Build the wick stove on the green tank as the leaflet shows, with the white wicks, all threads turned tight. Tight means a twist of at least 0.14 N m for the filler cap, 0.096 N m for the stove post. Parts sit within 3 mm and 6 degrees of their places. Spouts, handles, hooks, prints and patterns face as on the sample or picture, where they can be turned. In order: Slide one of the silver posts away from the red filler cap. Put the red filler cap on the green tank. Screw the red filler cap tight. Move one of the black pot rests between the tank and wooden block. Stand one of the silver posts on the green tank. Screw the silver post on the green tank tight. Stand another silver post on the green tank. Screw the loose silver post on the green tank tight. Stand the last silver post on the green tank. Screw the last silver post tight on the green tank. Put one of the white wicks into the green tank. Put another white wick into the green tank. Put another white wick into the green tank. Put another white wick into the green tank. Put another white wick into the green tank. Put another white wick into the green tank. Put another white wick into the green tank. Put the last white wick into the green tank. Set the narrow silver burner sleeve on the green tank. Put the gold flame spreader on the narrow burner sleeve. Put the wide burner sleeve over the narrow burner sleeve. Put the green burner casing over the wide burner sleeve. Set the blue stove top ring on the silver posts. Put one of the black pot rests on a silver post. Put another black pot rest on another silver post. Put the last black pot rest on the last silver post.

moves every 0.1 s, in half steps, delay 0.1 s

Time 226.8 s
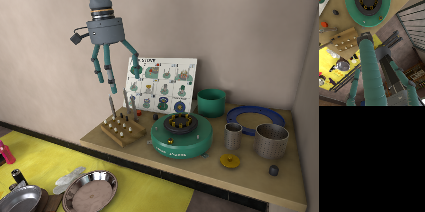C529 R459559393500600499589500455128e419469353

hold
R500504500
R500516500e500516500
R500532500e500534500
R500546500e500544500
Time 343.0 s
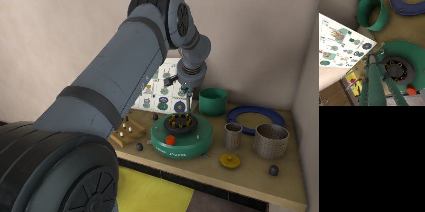C529 R521591433507578562582531452019e493504340

R496502499496544501500
R498502502495536503500
R498500502498530502500
R498500502500526500500
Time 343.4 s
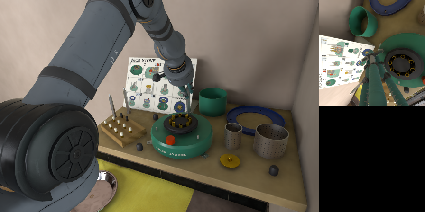C529 R520590433523579556566530431019e483498347

R498502502500524500500
R498502502500526500500
R495502503500536500500e430528525
R495502505502548498500
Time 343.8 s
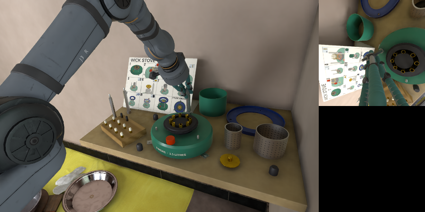C529 R519590433533579551552530420019e471498353

R495502505505554497500
R495504505507562493500e427572534
R497504508508574489500
R497504510508572485500
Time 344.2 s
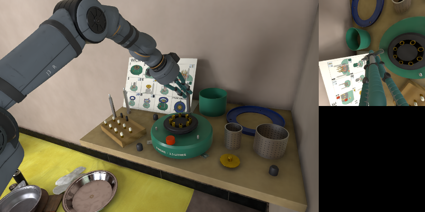C529 R518591434556576533512532406019e452515363

R497504508506558485500
R499502506505538491500
R499502504505520497500
R500502502502508498514
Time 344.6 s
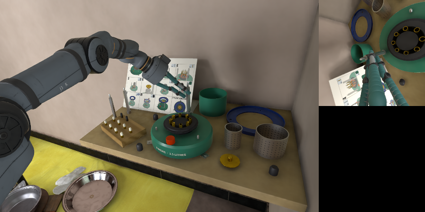C529 R518591435571569511480535408019e450530371

hold
hold
hold
hold
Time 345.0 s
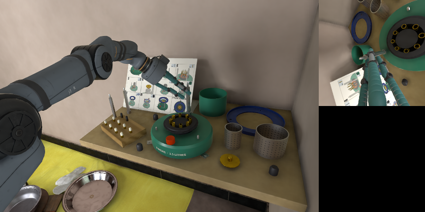C529 R518591436572569510478536409033e451534372

R500500500
R500500500500502500500
hold
hold
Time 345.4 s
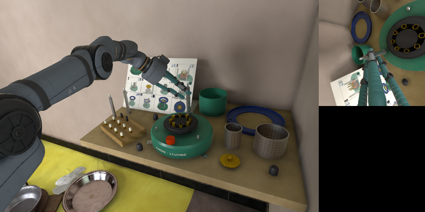C529 R518591436572569509477536410033e451534372

hold
hold
hold
R500500500500494502500
R500500500499488504500
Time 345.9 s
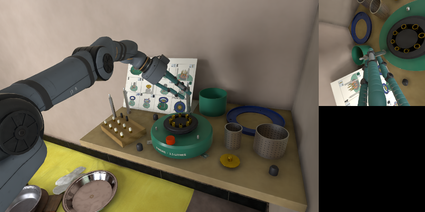C529 R518591435572569509477536410033e451534372

R498498498499476506500
R501498496497462510500
R503498492494440515500
R505498493492420517500
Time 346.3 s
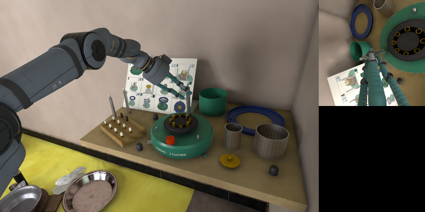C529 R518591435566572520492534406033e449523367

R507496491494422513500
R509496495495434507500
R506500499495446503500
R506500497497458504500
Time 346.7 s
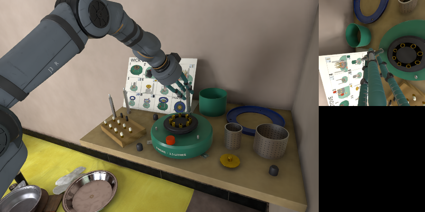C529 R519591434542579546538530413033e461504356

R505500497499466504500
R505500497500472502500
R502502498500474502500
R500502500500472502500
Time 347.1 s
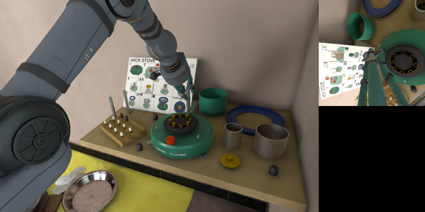C529 R520590433528580554559530425033e476497351

R502502498502466502500
R503502496504456501500
R502500498506448501500
R500500500508440503500
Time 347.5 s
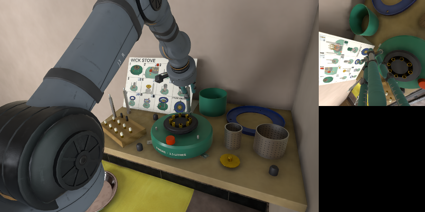C529 R521591433515579559575529441033e490501343

R499502504514428504500
R501502504518424504500
R504500503517434506500
R502500502515450506500
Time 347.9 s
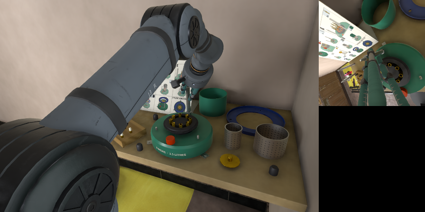C529 R522591433484575564593533485033e505519337

R498500502510468503500
R496500499506484503478
R498500500504494503500
hold
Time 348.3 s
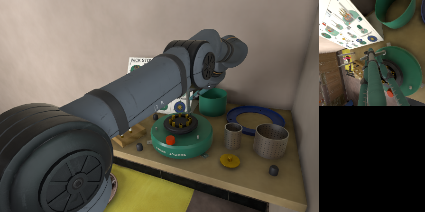C529 R522591433465569563593536512033e511533341

hold
hold
hold
hold
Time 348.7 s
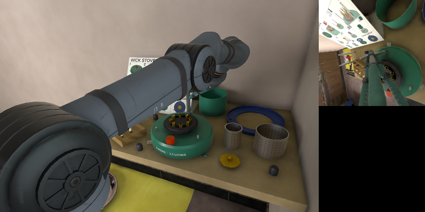C529 R522591433465568564592536512019e511534341

hold
hold
R500502500498504500500
R498500500496510497500
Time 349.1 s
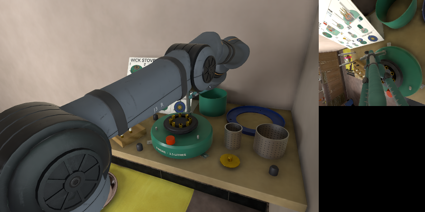C529 R522591433465569564592536512019e511534341

R498500500492522497500
R496500499490536497500
R494500499486552496500
R494502499484562498500
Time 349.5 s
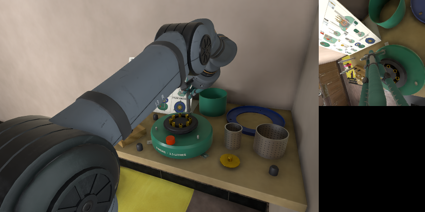C529 R522591433480573566593534490019e508524337

R494502499486566498500
R494502499490562501500
R496502501492554501500
R498502502494546501500
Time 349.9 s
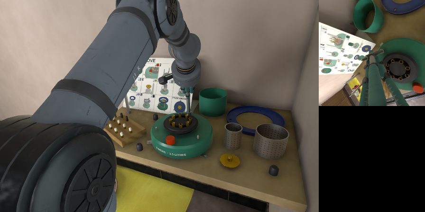C529 R520591433514579560576530443019e491503341

R498502502498538502500
R498502502498530502500
R498500502498526502500
R498500502500526500500
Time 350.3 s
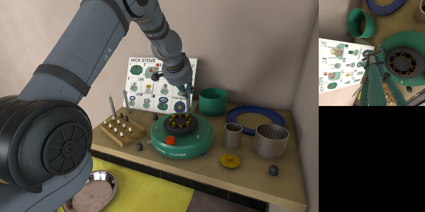C529 R520591433525580555562530427019e482497348

R497502504500526500500
R497502504500532500500
R495502503502542498500
R495502505505550497500e420548525
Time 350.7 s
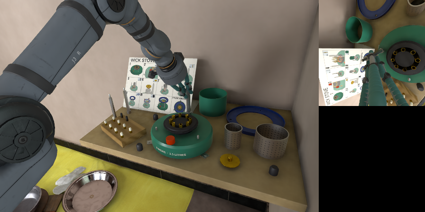C529 R519591433539579547541531414019e465501356

R495504505505558495500
R497504508505568491500
R497504510508576485500
R497504508508564485500
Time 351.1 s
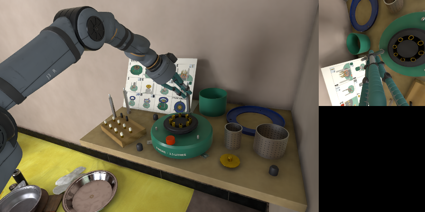C529 R518591435563574524497532405019e451518365

R499504508506546487500
R499502504505526493500
R499502504503514496514
R500502502
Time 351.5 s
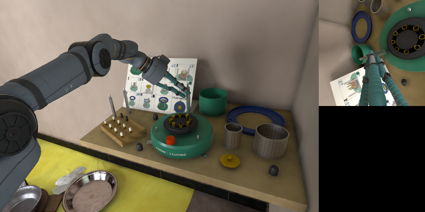C529 R518591435572569510478536409019e450531371

hold
hold
hold
hold
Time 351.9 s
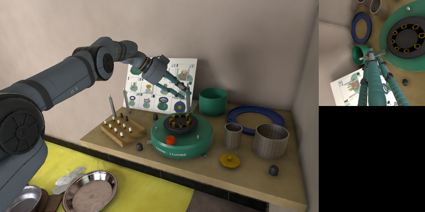C529 R518591435572568509477536410033e451534372

hold
R500500500500496502500
R500500500499488504500
R500498498499476508500
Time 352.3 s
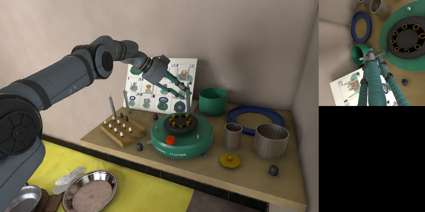C529 R518591436571570512480536409033e450531371

R499498496499462510500
R503498492494442513500
R503498490492424515500
R507496491492424513500
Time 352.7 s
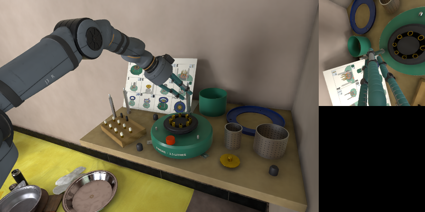C529 R518591435558575531508532406033e450517364

R509496495495436509500
R508500499497444506500
R506500497497454504500
R507500495498466502500
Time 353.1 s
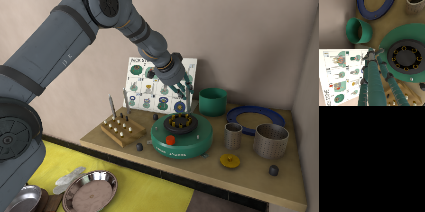C529 R519591434534579551551530419033e470499354

R503502496500472502500
R500502498500474502500
R502502498500472502500
R502502498502468502500
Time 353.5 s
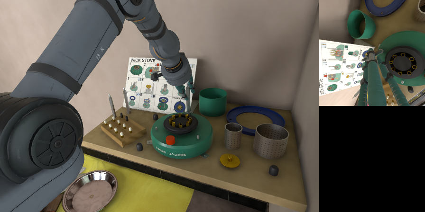C529 R520591433525580555563529429033e479497350

R503504496502460500500
R502502498504450501500
R500500500508440503500
R502500502514430504500
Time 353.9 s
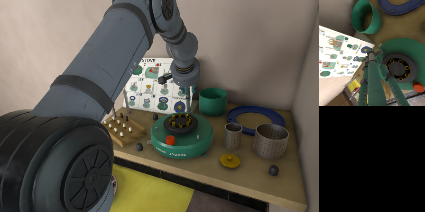C529 R521591433508579561582529451033e492504341

R503500505518422504500
R504502503518430504500
R502502502515446506500
R496500501511466506500
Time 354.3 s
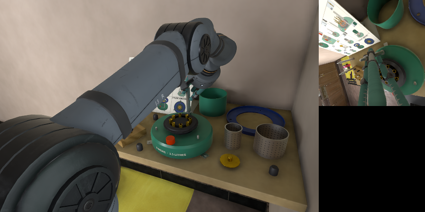C529 R523591433474572564594534499033e508523337

R498500500508482503478
R500500498504492503500
hold
hold
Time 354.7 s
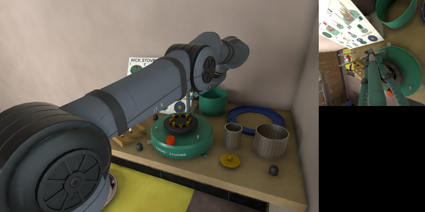C529 R522591433465569564592536512025e511534341

hold
hold
hold
hold
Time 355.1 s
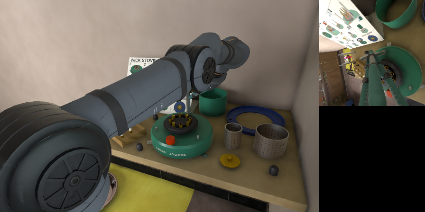C529 R522591433464569564592536512019e511534341

hold
R500500500498502498500
R500500500498508498500
R498500500494520497500
R498500500490532497500
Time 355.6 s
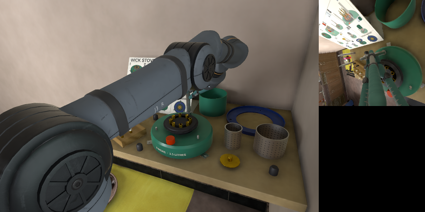C529 R522591433467569564593536510019e511532340

R496500499486548496500
R494500499486562498500
R494502499486568498500
R494502499488562500500
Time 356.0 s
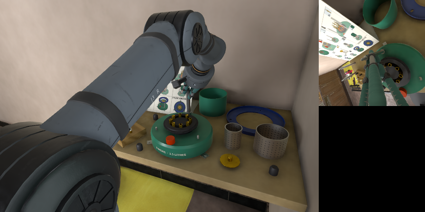C529 R521591433495576565589532468019e499512336

R496502501492554501500
R496502501494548501500
R498500502498540502500
R498500502498532502500
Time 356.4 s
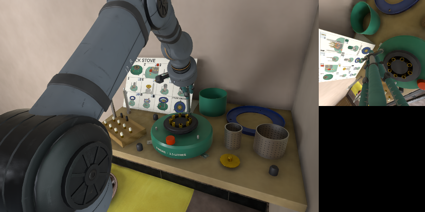C529 R520591433519579558570530435019e486499345

R498500502498526502500
R498500502500526500500
R497500504500526500500
R497502504500530500500
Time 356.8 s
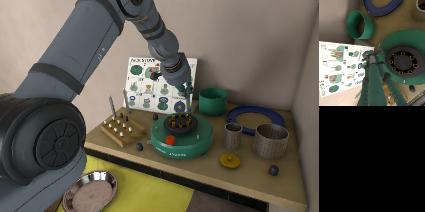C529 R519591433529580553557530424019e477497351

R495502503502540498500
R495502505505548497500
R495504505505556495500
R495504507505568491500
